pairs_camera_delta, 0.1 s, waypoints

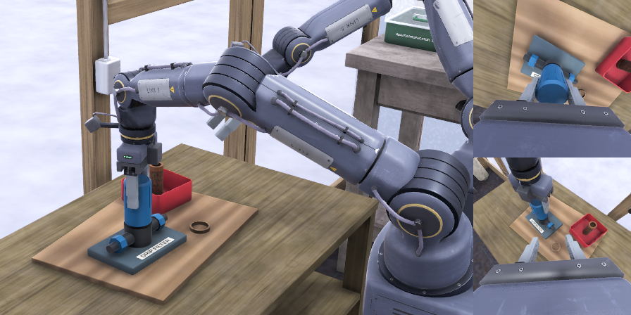R -38 -60 1603, -68 73 10, -30 -40 87, 54. L -195 75 1558, -4 92 40, 21 -38 90, 53. Base. Camera 837, 4 -91 -40

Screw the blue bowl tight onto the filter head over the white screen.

R: position x=+0 y=+0 z=+0 rotation rx=+0.0 ry=+0.1 rz=-0.2 | L: position x=-1 y=+1 z=+0 rotation rx=-0.6 ry=+12.0 rz=+5.2 grip=+10 | base forward=+0 left=+0 turn_left=+0.0
